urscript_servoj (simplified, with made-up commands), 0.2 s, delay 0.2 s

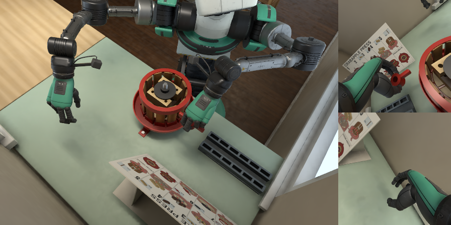R joints 133 66 -98 77 90 -73 11, 634 -428 192, -1 0 -100, 100 0 -1, 42, tips 15 18 124, 23 75 126, 6 75 125, -10 40 66, -22 39 59. L joints 133 22 -95 84 94 -67 35, 600 -35 203, 0 0 -100, -86 51 -1, 30, tips 15 -20 124, 24 -65 125, 6 -65 126, -10 -42 56, -22 -42 51. Torso joints 132. Base. Camera 975 -90 895, -50 -3 -87, -16 99 6
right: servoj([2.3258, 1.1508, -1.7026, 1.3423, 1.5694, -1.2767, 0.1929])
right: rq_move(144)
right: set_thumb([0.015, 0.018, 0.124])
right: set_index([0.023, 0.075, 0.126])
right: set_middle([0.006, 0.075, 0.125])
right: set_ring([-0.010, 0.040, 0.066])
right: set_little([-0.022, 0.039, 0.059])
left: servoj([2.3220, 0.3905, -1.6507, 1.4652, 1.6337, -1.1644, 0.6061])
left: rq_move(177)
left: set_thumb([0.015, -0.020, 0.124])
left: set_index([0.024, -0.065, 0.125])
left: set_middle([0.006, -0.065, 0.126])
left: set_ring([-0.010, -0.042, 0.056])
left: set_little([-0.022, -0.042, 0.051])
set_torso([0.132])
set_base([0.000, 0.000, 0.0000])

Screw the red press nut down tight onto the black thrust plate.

right: servoj([2.3311, 1.1519, -1.7003, 1.3437, 1.5691, -1.2811, 0.1932])
right: set_index([0.023, 0.075, 0.125])
right: set_middle([0.006, 0.074, 0.125])
right: set_little([-0.021, 0.039, 0.060])
left: servoj([2.4649, 0.2689, -1.5792, 1.5176, 1.6941, -1.2809, 0.7938])
left: rq_move(216)
left: set_thumb([0.017, -0.039, 0.120])
left: set_index([0.023, -0.056, 0.122])
left: set_middle([0.006, -0.057, 0.122])
left: set_ring([-0.010, -0.043, 0.056])
left: set_little([-0.021, -0.042, 0.050])
set_torso([0.130])
set_base([0.000, 0.000, -0.0001])
